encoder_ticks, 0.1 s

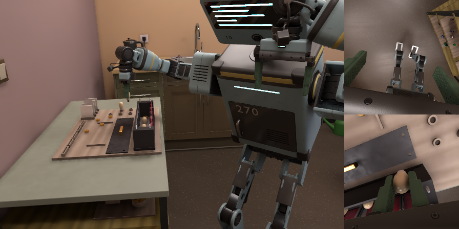R joints -46 61 98 106 88 -112 40, 202 -658 156, 0 -1 -100, -82 -58 0, 23. L joints 145 35 -72 103 122 -115 78, 401 161 353, 0 0 -100, 0 -100 0, 110. Torso joints 388. Base. Camera 1127 391 546, -73 -60 -34, -63 78 -3
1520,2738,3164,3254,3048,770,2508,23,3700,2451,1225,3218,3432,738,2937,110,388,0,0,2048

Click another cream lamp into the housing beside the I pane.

1498,2715,3192,3378,3116,766,2611,0,3697,2452,1224,3220,3431,740,2936,110,389,0,0,2048
